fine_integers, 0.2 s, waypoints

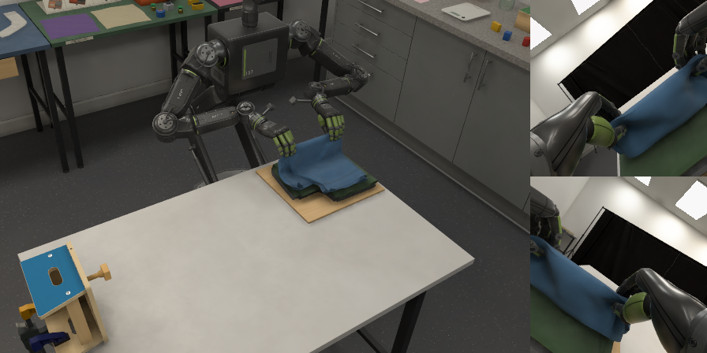R 484 -116 120, 64 17 -75, 73 15 66, 3, tips 17 41 123, 19 60 126, 3 57 126, -13 53 122, -28 53 109. L 485 70 116, 64 -17 -75, -74 15 -66, 2, tips 17 -42 123, 20 -60 126, 4 -58 126, -13 -53 122, -28 -53 110. Base. Camera 1794 -1176 1315, -64 46 -62, 56 83 5
48447,-11637,11961,16316,20232,8013,254,1652,4092,12291,1891,5975,12592,347,5718,12552,-1284,5287,12233,-2804,5336,10909,48487,7009,11584,-16289,20308,-7834,243,1701,-4157,12252,1992,-6039,12615,392,-5760,12551,-1265,-5287,12212,-2751,-5341,10961,0,0,0

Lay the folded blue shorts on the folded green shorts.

47641,-11650,11126,16479,20408,7805,0,1857,6729,10995,1954,4042,11806,447,4886,12136,-1232,5089,12196,-2800,5331,10910,47672,7001,10748,-16509,20531,-7597,0,1876,-6619,11043,1971,-4007,11800,406,-4915,12104,-1239,-5124,12141,-2743,-5338,10962,-18,27,-1
